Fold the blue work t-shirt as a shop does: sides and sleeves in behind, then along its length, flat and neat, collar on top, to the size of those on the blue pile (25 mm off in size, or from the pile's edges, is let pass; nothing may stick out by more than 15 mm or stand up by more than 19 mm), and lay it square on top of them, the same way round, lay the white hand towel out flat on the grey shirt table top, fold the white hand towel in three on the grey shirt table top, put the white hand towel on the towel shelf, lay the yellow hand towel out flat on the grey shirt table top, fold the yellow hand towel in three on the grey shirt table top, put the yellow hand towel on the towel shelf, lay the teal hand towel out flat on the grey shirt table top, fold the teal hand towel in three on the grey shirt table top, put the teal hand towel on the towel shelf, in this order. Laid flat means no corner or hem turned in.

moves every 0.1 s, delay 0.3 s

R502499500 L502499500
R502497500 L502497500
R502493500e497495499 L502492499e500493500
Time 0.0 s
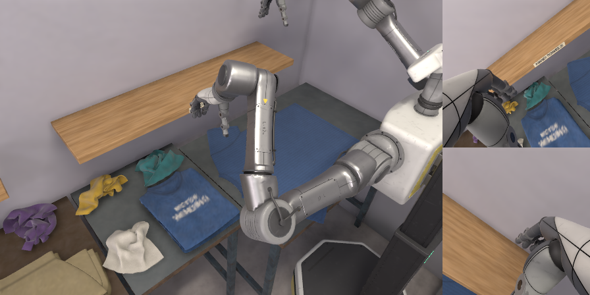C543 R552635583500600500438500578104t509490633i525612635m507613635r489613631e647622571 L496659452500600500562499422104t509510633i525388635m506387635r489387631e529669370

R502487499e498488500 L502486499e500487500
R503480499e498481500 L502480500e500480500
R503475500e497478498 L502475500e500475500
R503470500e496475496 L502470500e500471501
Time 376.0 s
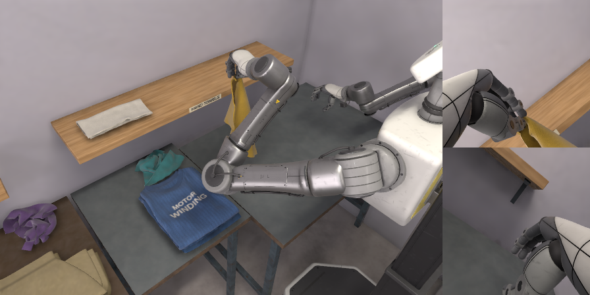C543 R617736582476593529443463573052t513517634i525585635m507585635r489585632e728670547 L515652509475585546540553425000t518454633i526440636m507440636r489447631e503694427

Lt502481492
Lt502481492
Lt502481492
Lt502481492
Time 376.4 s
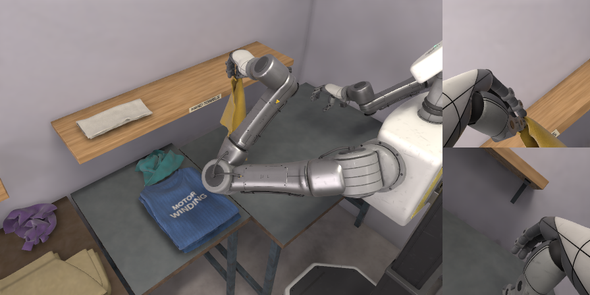C543 R617736582476593529443463573052t513517634i525585635m507585635r489585632e728670547 L515652509475585546540553425000t518454633i526440636m507440636r489447631e503694427

Lt502481492
Lt502481492
Lt502481492
Lt502481492
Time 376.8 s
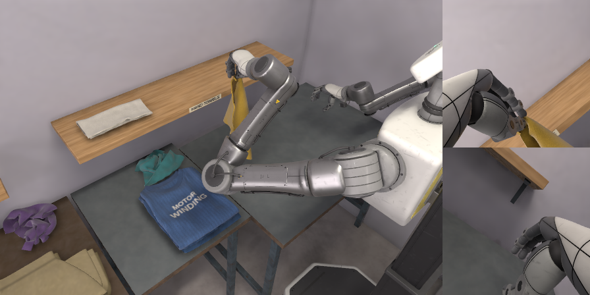C543 R617736582476593529443463573052t513517634i525585635m507585635r489585632e728670547 L515652509475585546540553425000t518454633i526440636m507440636r489447631e503694427

Lt502481492
Lt502481492
L500500498t502481492
L499501497t502481492
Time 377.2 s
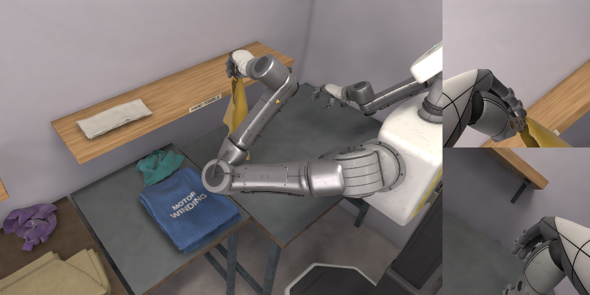C543 R617736582476593529443463573052t513517634i525585635m507585635r489585632e728670547 L515652509475585546540553425000t518454633i526440636m507440636r489447631e503694427

L497503495t502481492
L494506493t502481492
L491509491499500499500t502481492
L488513488t502481492
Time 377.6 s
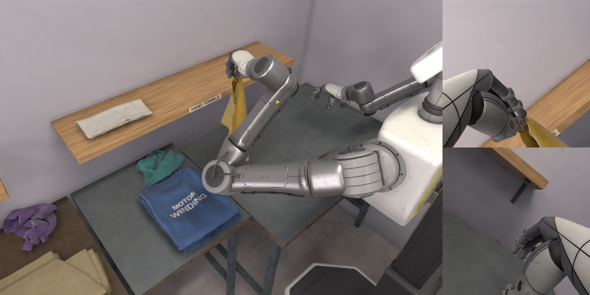C543 R617736582476593529443463573052t513517634i525585635m507585635r489585632e728670547 L515653508475585546540553425000t518454633i526440636m507440636r489447631e503694426

L486516487499500499500t502481492
L485520487499500499500t502481492
L486524488498500499500t502481492
L488529489498499499500t502481492
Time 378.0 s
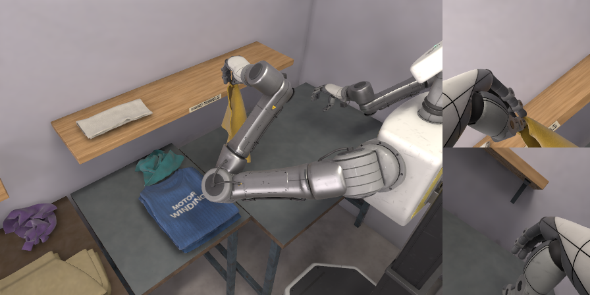C543 R617736582476593529443463573052t513517634i525585635m507585635r489585632e728670547 L510658504476586545540551424000t518454633i526440636m507440636r489447631e503699419

L491533491498499499500t502481492
L494537493498500499500t502481492
L498538496498500499500t502481492
L503540498t502481492
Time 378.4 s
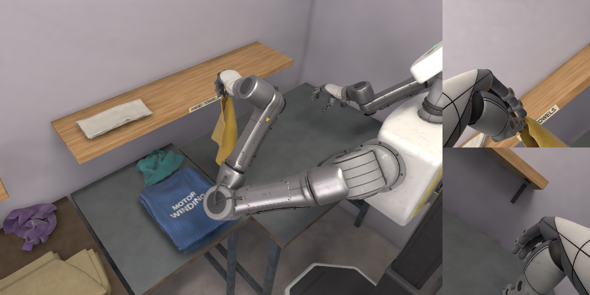C543 R617736582476593529443463573052t513517634i525585635m507585635r489585632e728670547 L505670500477587543541548423000t518454633i526440636m507440636r489447631e505707408

L508541501t502481492
L512540503t502481492
L514537505t502481492
L517534508499500500500t502481492
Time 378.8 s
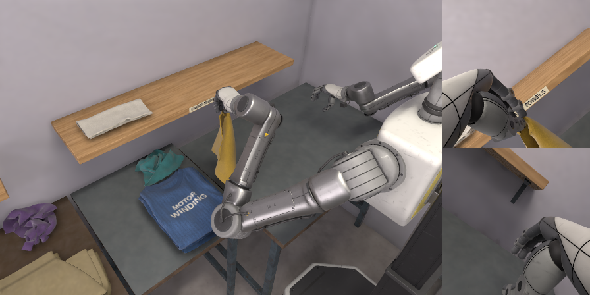C543 R617736582476593529443463573052t513517634i525585635m507585635r489585632e728670547 L506687500478588541542547422000t518454633i526440636m507440636r489447631e512718400

L520532510t502481492
L522531512t502481492
L523530513t502481492
L526530514500501499500t502481492
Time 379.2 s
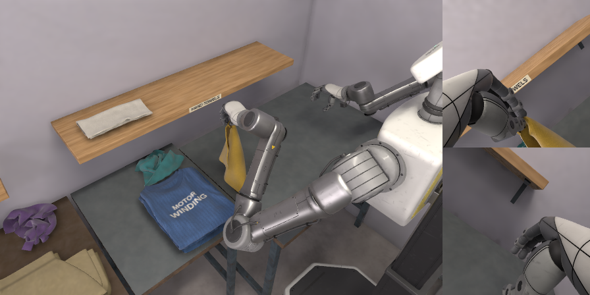C543 R617736582476593529443463573052t513517634i525585635m507585635r489585632e728670547 L513702503478589540542546422000t518454633i526440636m507440636r489447631e521727398

L528529514t502481492
L530528515t502481492
L530527515499500500500t502481492
L530527516t502481492e522511510
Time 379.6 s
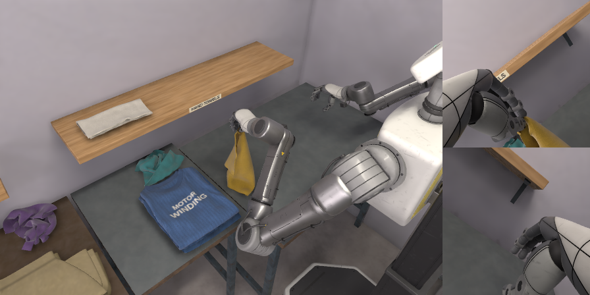C543 R617736582476593529443463573052t513517634i525585635m507585635r489585632e728670547 L523714510479589540542545421000t518454633i526440636m507440636r489447631e531735401

L529527516t502481492e521510509
L529527516500500499500t502481492e523511509
L529527516t502481492e524510509
L528527515t502481492
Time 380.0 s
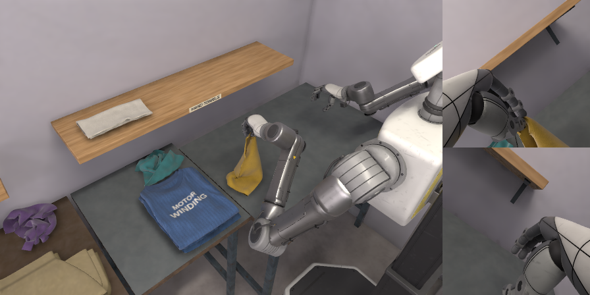C543 R617736582476593529443463573052t513517634i525585635m507585635r489585632e728670547 L535726517479590539542544421000t518454633i526440636m507440636r489447631e541740404

L528528514t502481492
L528528514499500499500t502481492e520507508
L528528514t502481492e508502510
L527530514t502481492e502499509
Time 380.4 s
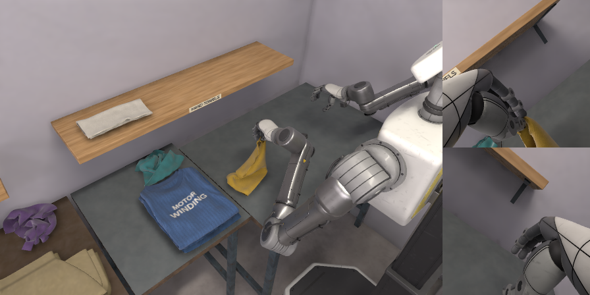C543 R617736582476593529443463573052t513517634i525585635m507585635r489585632e728670547 L547737523479590539542544421000t518454633i526440636m507440636r489447631e551744407

L526532513500500499500t502481492e497497510
L525533512t502481492e501498511
L524532512499499499500t502481492e510501511
L524530512t502481492e518503511
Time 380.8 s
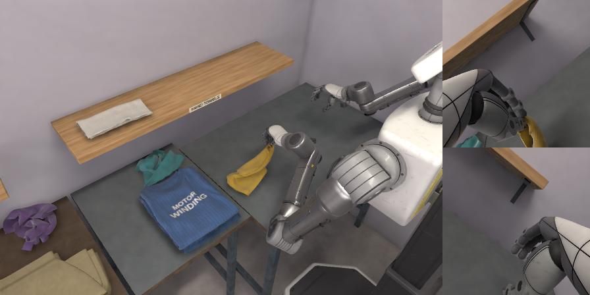C543 R617736582476593529443463573052t513517634i525585635m507585635r489585632e728670547 L559750530479590537543543420000t518454633i526440636m507440636r489447631e554745411

L525529512t502481492e521503512
L527529513500500499500t502481492e522502513
L527528515500499499500t502481492e522501516
L526526515t502481492
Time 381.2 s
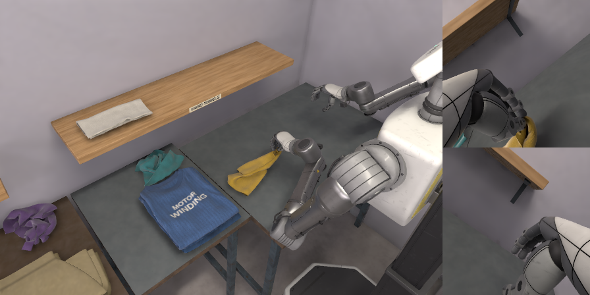C543 R617736582476593529443463573052t513517634i525585635m507585635r489585632e728670547 L569763535479591536544541420000t518454633i526440636m507440636r489447631e560746415

L525522513499499499500t502481492
L524517510t502481492
L523512509499499499500t502481492e515496517
L520510509499499499500t502481492e507493520
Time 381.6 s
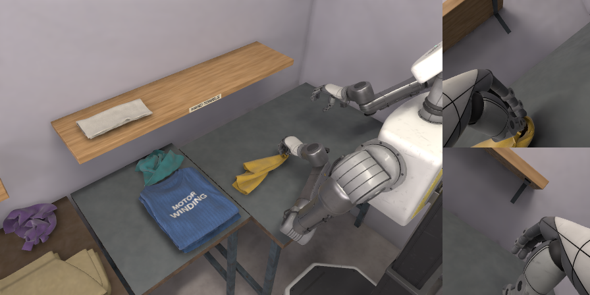C543 R617736582476593529443463573052t513517634i525585635m507585635r489585632e728670547 L579775541480591535546540421000t518455633i526441636m507440636r489447631e569746421

L516507509498498499500t502481492e501492521
L513505507t502481492e500493518
L510503505499499499500t502481492e500494514
L507502503t502481492e498494511
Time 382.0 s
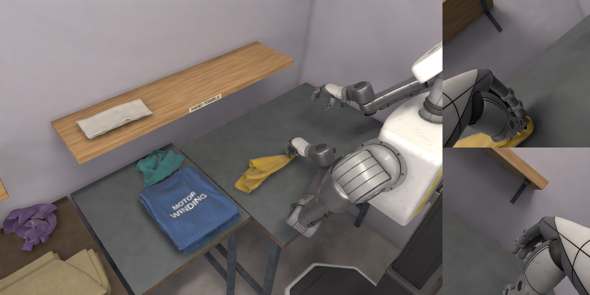C543 R617736582476593529443463573052t513517634i525585635m507585635r489585632e728670547 L588779546480592533548538421000t518454633i526441636m507440636r489447631e573744428

Lt502481492e497496508
L501501500t502481492
L500500500500500499500t502481492
Lt502481492
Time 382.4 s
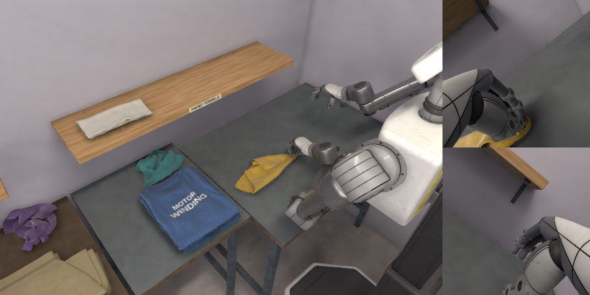C543 R617736582476593529443463573052t513517634i525585635m507585635r489585632e728670547 L591780547480593532549538421000t518454633i526441636m507440636r489447631e572742432

L500500499t502481492
Lt502481492
L500500499499500499500t502482493i497513495
L500500500497500498500t500491496i498507497m499504498r499497500e497497506
L500500500495500497500t499501500i498501499m500500499r499493500e494494510
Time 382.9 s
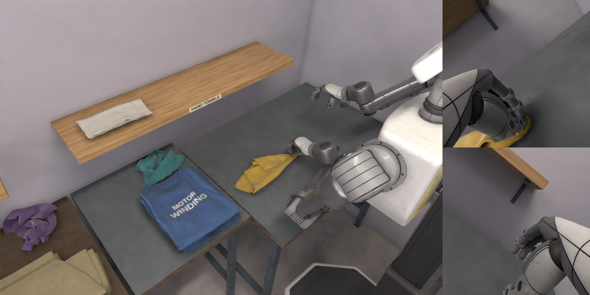C543 R617736582476593529443463573052t513517634i525585635m507585635r489585632e728670547 L591781547480593531549537421000t518454633i526441636m507440636r489447631e572742432

L499500501494500496500t498509501i499494500m500495500r500492500e493493511
L499499501494500496500t499506502i499498500m500498500r500493500e494493511
L500499501494500496500t498509501i500495500m500496500r500492500e495493511
L501498500494500496500t499507501i500498500r500496500e495493512
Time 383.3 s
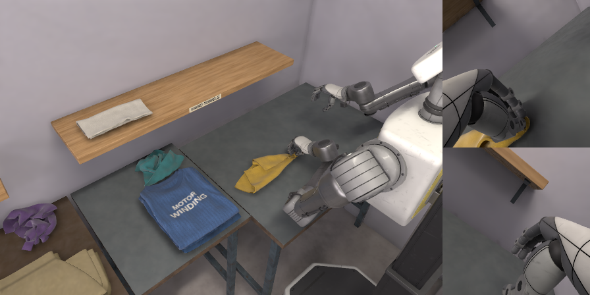C543 R617736582476593529443463573052t513517634i525585635m507585635r489585632e728670547 L591781548484595526550530419001t517457633i525439635m507439635r488441631e570740435

L501498500494500496500t498511500i500495500m500494500r500494500e495492512
L500498500494500496500t499506500i500499500m500497500r500499500e494492512
L500498501494500496500t499506500i500496500m500495500r500496500e495491513
L501497502494500496500t500501500m500496500e495491513
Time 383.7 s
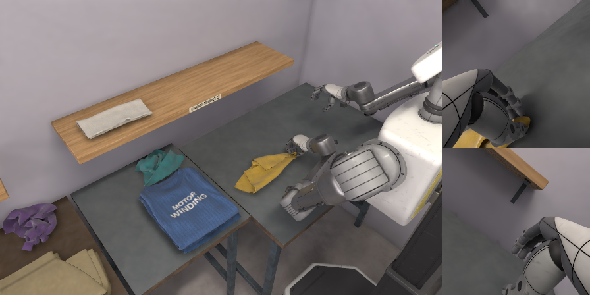C543 R617736582476593529443463573052t513517634i525585635m507585635r489585632e728670547 L592781548489598517552520417015t516466634i525435636m507434635r489434631e568738439

L502494502t500502500i500494500m500493500r500494500e495492512
L502490501t499505500i500492500m500494500r500492500e493492510
L500487499t499508500i500490500m500493500r500490500e491492508
L499484499t499508500i500491500m500493500r500491500e489491508
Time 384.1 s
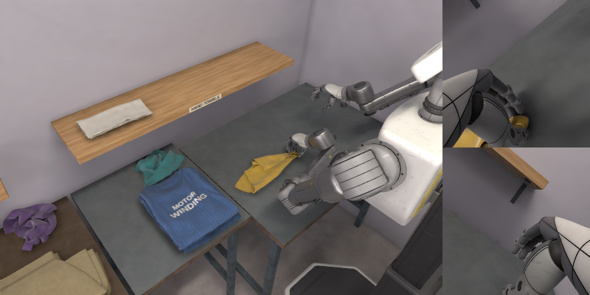C543 R617736582476593529443463573052t513517634i525585635m507585635r489585632e728670547 L592780549494599510553512416025t515470634i525430636m507427635r488429631e566734444

L499483499i500495500e486489510
L500484499e486488510
L499490498
Lt500501500
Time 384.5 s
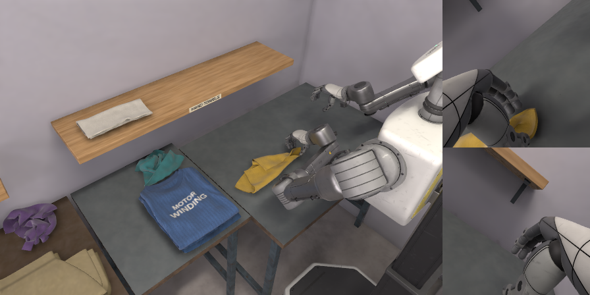C543 R617736582476593529443463573052t513517634i525585635m507585635r489585632e728670547 L592774549494599510553512416044t514479634i525419636m507419635r488418631e561731447

hold
hold
hold
hold
L500499500
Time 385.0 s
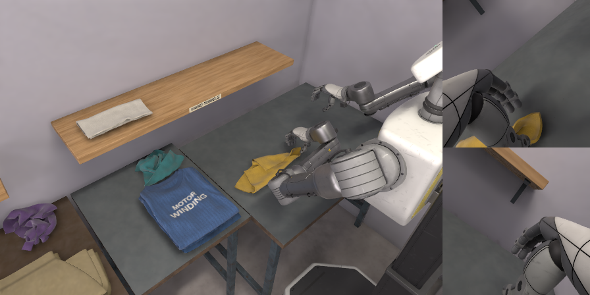C543 R617736582476593529443463573052t513517634i525585635m507585635r489585632e728670547 L592772549494599510553512416046t514480634i525419636m507418635r488417631e558729448

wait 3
L499498497
R500500498r500499500 L497496496
R500502497 L493494493
R500504497499500499500t500501500 L489492491501500501500
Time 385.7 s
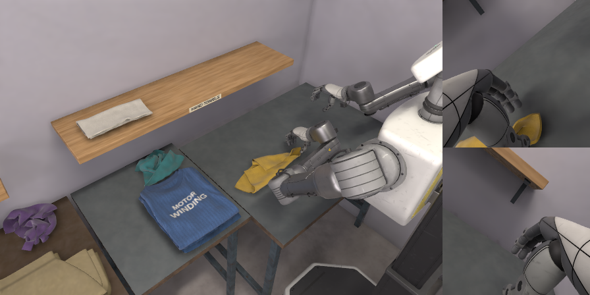C543 R617736582476593529443463573052t513517634i525585635m507585635r489585632e728670547 L592772549494599510553512416046t514480634i525419636m507418635r488417631e559729448

R499506496i500499500m500499500r500499500 L485491488
R498507494498499499500t500502500i500498500m500498500r500499500 L483491487
R497510492498499498500t500504500i500498500 L481490486501500500500e481499489
R496511492t500501500r500499500 L480490485501500501500
